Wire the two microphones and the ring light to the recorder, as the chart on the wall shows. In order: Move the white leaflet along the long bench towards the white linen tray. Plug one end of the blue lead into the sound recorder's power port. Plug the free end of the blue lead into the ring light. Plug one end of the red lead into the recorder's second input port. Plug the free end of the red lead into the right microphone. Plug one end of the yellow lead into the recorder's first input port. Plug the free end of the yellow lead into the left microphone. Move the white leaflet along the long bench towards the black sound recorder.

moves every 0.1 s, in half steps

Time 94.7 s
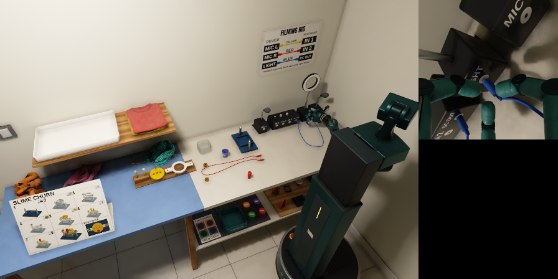C543 R682834669474567570523575438023t500480637i517510636m483510637e700811551

R504510492
R502510496
hold
hold
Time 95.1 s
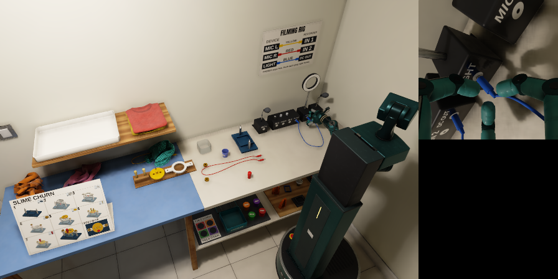C543 R683836668474567570523574437024t500480637i517510636m482510637e701812550

hold
R501504502
R500508503t500503500i498499500m503498500
R500506503t500506500i496498500m505497500
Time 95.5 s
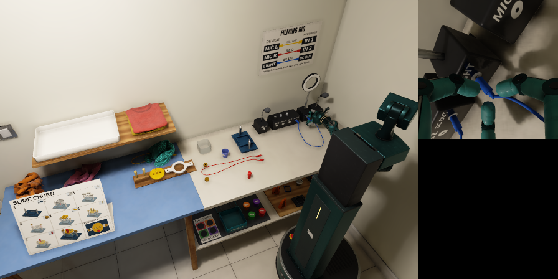C543 R683837668474567570523574437024t500480637i517510636m482510637e701812550

hold
Rt500504500i496498500m505497499
R500500500t500504500i496497500m505497499
Rt500504500i496497500m505497500
